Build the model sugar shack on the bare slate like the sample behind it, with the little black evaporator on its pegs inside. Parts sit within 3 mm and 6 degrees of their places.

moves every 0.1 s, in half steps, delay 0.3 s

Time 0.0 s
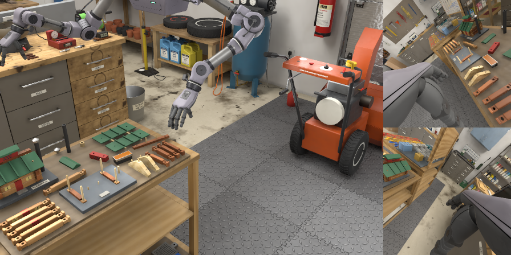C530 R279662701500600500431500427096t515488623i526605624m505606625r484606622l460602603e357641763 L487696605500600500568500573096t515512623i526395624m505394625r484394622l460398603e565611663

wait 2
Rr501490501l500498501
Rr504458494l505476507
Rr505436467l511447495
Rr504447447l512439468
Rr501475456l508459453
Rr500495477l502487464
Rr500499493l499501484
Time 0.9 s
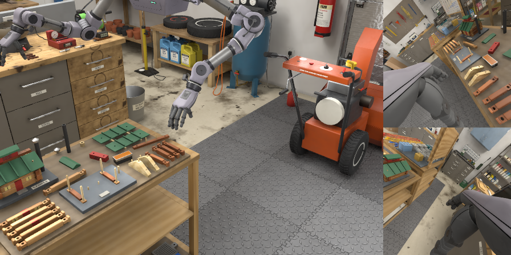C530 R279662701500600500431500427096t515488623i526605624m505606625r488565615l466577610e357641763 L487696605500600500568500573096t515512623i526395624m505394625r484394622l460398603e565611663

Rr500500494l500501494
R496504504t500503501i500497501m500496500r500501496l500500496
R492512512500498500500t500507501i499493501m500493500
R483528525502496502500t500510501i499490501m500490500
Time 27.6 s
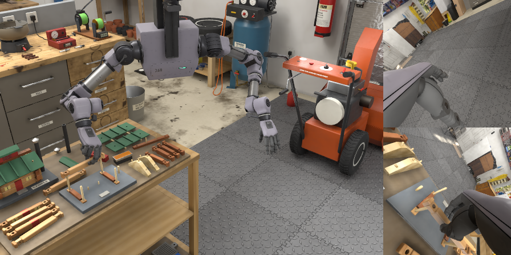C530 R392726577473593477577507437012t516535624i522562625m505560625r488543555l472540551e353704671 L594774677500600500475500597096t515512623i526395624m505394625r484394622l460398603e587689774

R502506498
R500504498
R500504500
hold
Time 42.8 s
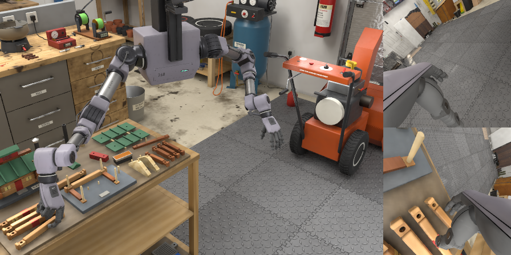C530 R365744512448584486574537445060t515509624i524585625m505584625r489541566l473538559e393693606 L600774687500600500458500591096t515512623i526395624m505394625r484394622l460398603e576689781

R500470500
R498478502
hold
hold
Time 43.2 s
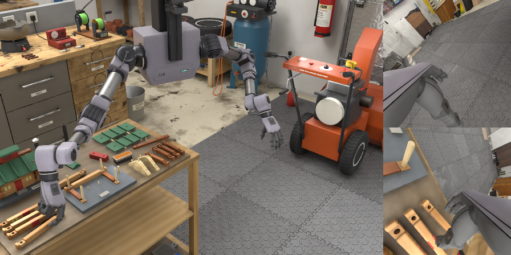C530 R367740511448584486574537445060t515509624i524584625m505584625r489541566l473538559e394692605 L600774687500600500458500591096t515512623i526395624m505394625r484394622l460398603e576689781

hold
R496494500496498496500t500504500i500496500m500496500
R496490500490496492500t500507500i499493500m500493500
R494494496486494486500t500510500i499490500m500490500
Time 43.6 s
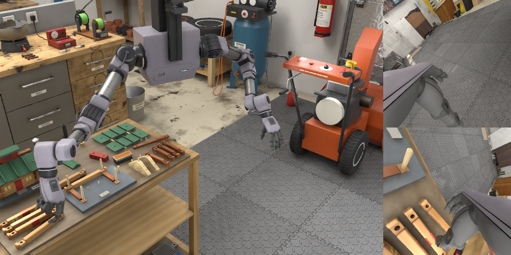C530 R367737511448584486574537445060t515509624i524584625m505584625r489541566l473538559e393692606 L600774687500600500458500591096t515512623i526395624m505394625r484394622l460398603e576689781

R492504490481494481500t500511500i499489500m500489500
R491508484481494481500t500510500i499489500m500489500
R491512484484496485500t500508500i500495500m500495500
R496518488488496488500t500503500i500496500m500496500
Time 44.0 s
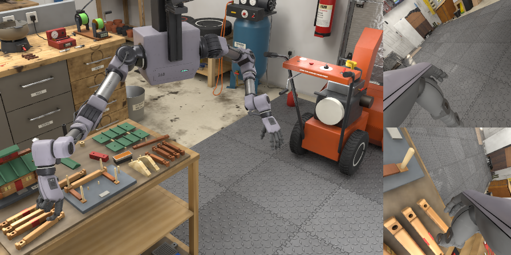C530 R366736510452586480578530445048t515515624i523578625m505578625r489541566l473538559e388693609 L600774687500600500458500591096t515512623i526395624m505394625r484394622l460398603e576689781

R498522494494498492500t501500500i500499500m500499500
R500516496t501504499i500496499m500496499
R502510498t500501500i500499500m500499500
Rt500503500i500498500m500498500
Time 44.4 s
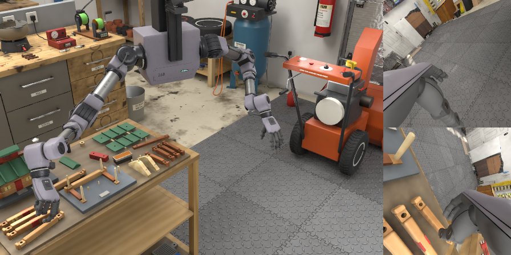C530 R365738507463587469582515444029t515525624i522569625m505569625r489541566l473538559e383693611 L600774687500600500458500591096t515512623i526395624m505394625r484394622l460398603e576689781

Rt500507499i500497500m500497499r500500498l500500499
Rt500500501i500501500m500501500r500499500l500500501
Rt500498500
Rl500500501
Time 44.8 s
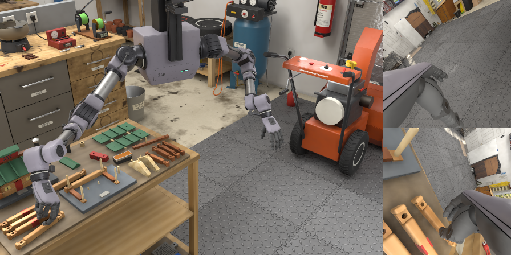C530 R365741506465588467582512445024t515527624i522566625m505566625r489541566l473538559e384693610 L600774687500600500458500591096t515512623i526395624m505394625r484394622l460398603e576689781

R498510500t500498500
R498520500
R500526500
R502526500
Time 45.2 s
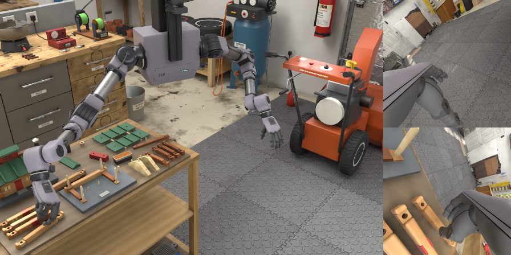C530 R365741507465588467582512445024t515528624i522567625m505567625r489540566l473538560e384693610 L600774687500600500458500591096t515512623i526395624m505394625r484394622l460398603e576689781

R502522500
R500518500
R500510498
R500504500
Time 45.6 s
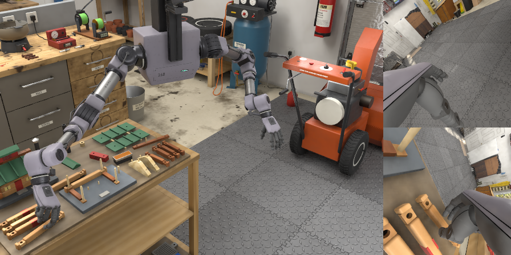C530 R365746507465588467582512445026t515527624i522567625m505567625r489540566l473538560e386693610 L600774687500600500458500591096t515512623i526395624m505394625r484394622l460398603e576689781

hold
Rt500502500i500499500m500499500
Rt500505500i500495500m500495500
Rt500505500
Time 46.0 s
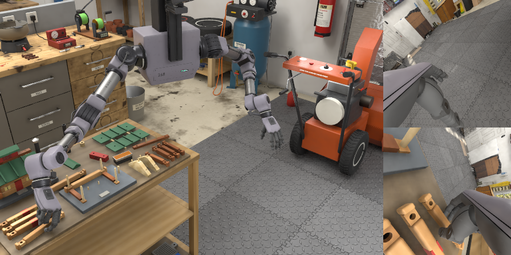C530 R365748506465588467582512445026t515527624i522567625m505567625r489540566l473538560e387693609 L600774687500600500458500591096t515512623i526395624m505394625r484394622l460398603e576689781

Rt500505500i500495500m500495500
Rt500504500i500495500m500495500
Rt500501500i500499500m500499500
Rt501515495i499493498m500494497r500501499l500500498
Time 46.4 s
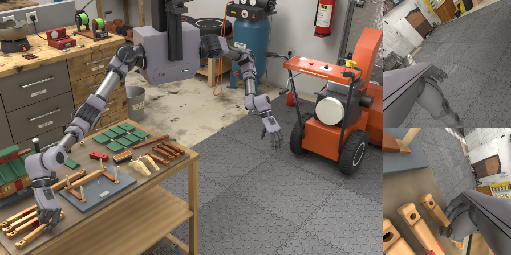C530 R365748507465588467582512445020t515529624i522565625m505564625r489540566l473538560e387693609 L600774687500600500458500591096t515512623i526395624m505394625r484394622l460398603e576689781

Rt503529488i499487495m500489494r500500497
Rt505536482i499482492m500484491l500500497
R506492500500502500500t505535482i498481492m500483491r500500497
R514486500500506500500t506536481i498479491m500481490r500500497l500500498
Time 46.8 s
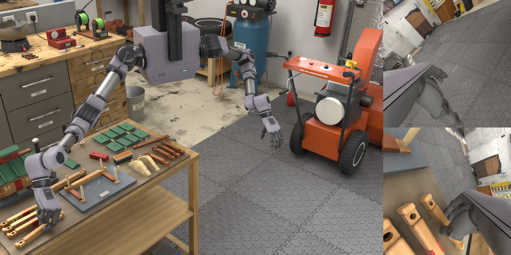C530 R365748507465588467582512445015t515532625i522562626m505561625r489540566l473538560e387693609 L600774687500600500458500591096t515512623i526395624m505394625r484394622l460398603e576689781

R526490503500512500500t505536482l500500498
R536496505498516500500r500500497l500500498
R538500505498516500500
R536502503500516500500r500501497l500501498
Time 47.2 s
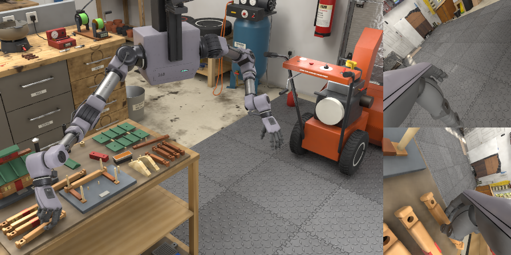C530 R366747506464588468581512443012t515535623i522562625m505561625r489540562l473538557e386694610 L600774687500600500458500591096t515512623i526395624m505394625r484394622l460398603e576689781

R526508501500512500500
R514512500
R504510500t506536481r500501499l500501498
R500502500500500500500
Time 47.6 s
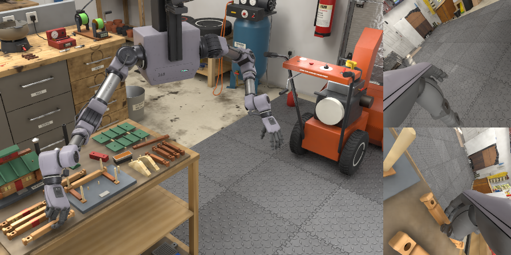C530 R374746508461588472574512434012t514535624i522561625m505561625r489540559l473538554e387701614 L600774687500600500458500591096t515512623i526395624m505394625r484394622l460398603e576689781

hold
Rt506536482r500501499l500501499
Rt505528488i499484494m500485493
Rt501510497i500494498m500495498
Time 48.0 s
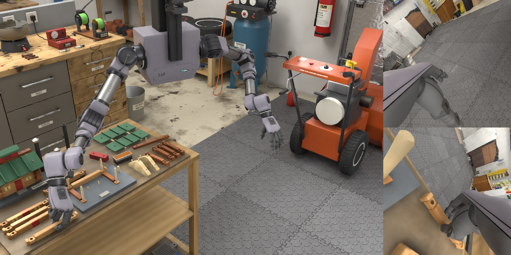C530 R376748508460588473573512432012t514535624i522561625m505561625r488541557l473539552e389703615 L600774687500600500458500591096t515512623i526395624m505394625r484394622l460398603e576689781

Rt499500500i500501500m500501500r500499501l500499501
Rt499500500
Rt500500499i500501500m500501500
Rt500500499
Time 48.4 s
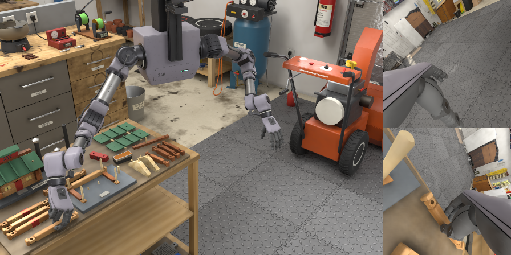C530 R376748508460588473573512432013t515534624i522562625m505561625r488542556l472540551e388703615 L600774687500600500458500591096t515512623i526395624m505394625r484394622l460398603e576689781

Rt500498500i500503500m500502500
Rt501494500i501505500m500505500r500500502l500499502
Rt501493501m500505500r500499505l500499504
Rt501496501i500502500m500503500r500499506l500499505
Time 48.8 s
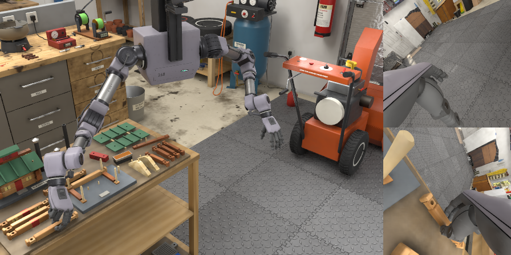C530 R376748508460588473573512432017t514532624i522564625m505563625r488541557l473539552e388703615 L600774687500600500458500591096t515512623i526395624m505394625r484394622l460398603e576689781

R500498500r500499506l500499505
R500482500i500499500m500499500
R500464500r500500503l500500502
R500454500
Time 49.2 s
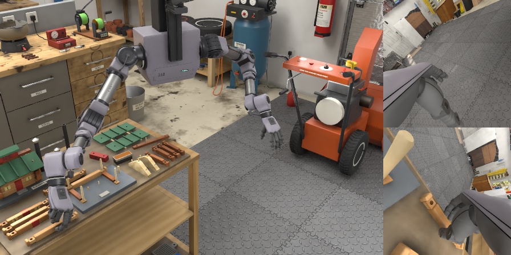C530 R376748508460588473573512432027t515526625i522568625m505568625r489540562l473538556e388703615 L600774687500600500458500591096t515512623i526395624m505394625r484394622l460398603e576689781

R500458500
R500474500
hold
hold
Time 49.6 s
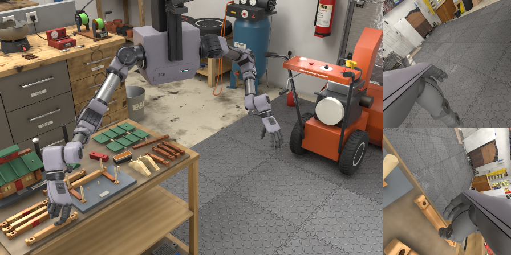C530 R376741508460587473573512432026t515526625i522567625m505567625r489540566l473538559e387701615 L600774687500600500458500591096t515512623i526395624m505394625r484394622l460398603e576689781

hold
L500498500
Re504494500 L500492500e500492500
R500502500e506486500 L500484500e498484500
Re508480500 L500476500e498478500
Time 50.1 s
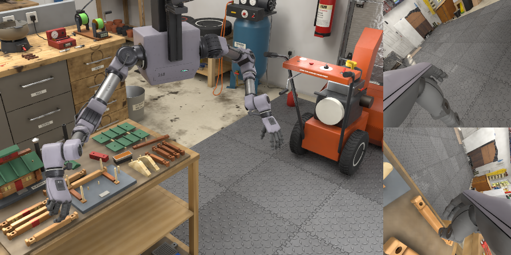C530 R376738508460588473573512432026t515526625i522567625m505567625r489540566l473538559e386701615 L600774687500600500458500591096t515512623i526395624m505394625r484394622l460398603e576689781

Re510474500 L500468500e498470500
Re510470500 L500464500e498464500
Re512468500 L500462500e498462500
Re512468498 L500462500e500462500
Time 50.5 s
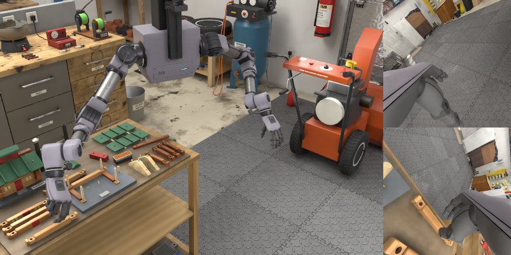C530 R376739508460588473573512432026t515526625i522567625m505567625r489540566l473538559e387698615 L600771687500600500458500591096t515512623i526395624m505394625r484394622l460398603e576686780

R500500500e512468498 L500464500e500464500
Re512470498 L500468500e500468500
R500498500e510474498 L500474500e500474500
Re508482498 L500482500e500482500
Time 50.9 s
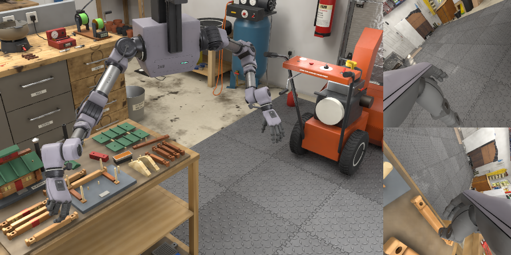C530 R376739508460588473573512432026t515526625i522567625m505567625r489540566l473538559e389691615 L600763687500600500458500591096t515512623i526395624m505394625r484394622l460398603e576678780

L500490500e500488500
L500496500e500494500
hold
hold
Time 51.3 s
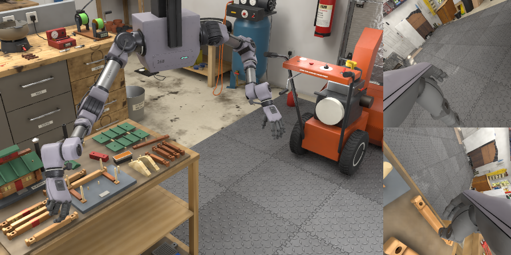C530 R376738508460588473573512432026t515526625i522567625m505567625r489540566l473538559e391686614 L600757687500600500458500591096t515512623i526395624m505394625r484394622l460398603e576672781

R488496508t500503500i500499500m500499500
R473490519t500507498i500497499m500497499r500500499l500500499
R451488532500498500500t500502500i500498500m500498500r500499500l500500501
R439488536r500500501
R441498534r500500501l500500501
